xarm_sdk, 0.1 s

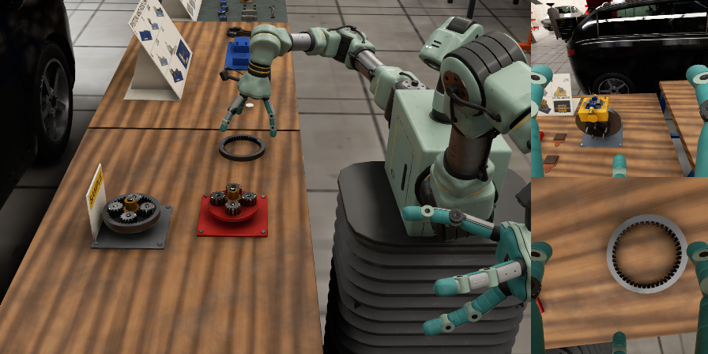R 435 -423 968, 22 7 -97, -71 -68 -21, 142, tips 0 -83 147, 71 41 147, -72 41 146. L 217 588 1302, 98 2 -19, 11 -89 44, 142, tips 0 82 147, 71 -41 147, -71 -41 147. Base. Camera 432 1140 1793, -3 -84 -54, -100 2 2
right.set_servo_cartesian([434.8, -423.0, 968.2, -168.0, -5.9, -47.6])
right.set_gripper_position(850)
right.move_thumb(0.0, -82.6, 146.8)
right.move_index(71.5, 41.0, 146.5)
right.move_middle(-71.6, 41.1, 146.5)
left.set_servo_cartesian([217.0, 588.5, 1301.9, 113.5, -61.6, 70.5])
left.set_gripper_position(850)
left.move_thumb(0.0, 82.0, 146.6)
left.move_index(71.1, -41.0, 146.5)
left.move_middle(-71.1, -41.1, 146.5)
base.move(0.0, 0.0, 0.0)

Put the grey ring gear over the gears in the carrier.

right.set_servo_cartesian([424.3, -469.0, 967.9, -166.8, -7.5, -42.7])
right.move_thumb(0.0, -82.5, 146.8)
right.move_index(71.3, 41.0, 146.6)
right.move_middle(-71.5, 41.1, 146.5)
left.set_servo_cartesian([217.2, 588.3, 1301.9, 113.6, -61.6, 70.4])
base.move(-0.1, -0.1, 0.0)
